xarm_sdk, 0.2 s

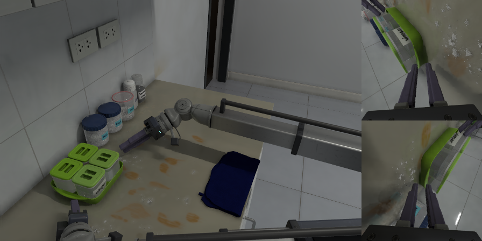R 672 624 39, -1 91 -41, -33 39 86, 16. L 480 802 40, 91 6 -41, -41 31 -86, 16. Camera -50 722 639, 76 -31 -57, -38 -93 1
right.set_servo_cartesian([672.5, 624.2, 39.4, 115.7, 17.4, -170.9])
right.set_gripper_position(168)
left.set_servo_cartesian([479.9, 801.6, 39.8, -115.5, 17.7, -94.5])
left.set_gripper_position(174)

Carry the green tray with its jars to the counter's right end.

right.set_servo_cartesian([670.2, 650.6, 36.8, 117.2, 20.7, -173.5])
left.set_servo_cartesian([506.7, 800.5, 36.9, -116.6, 20.6, -91.9])
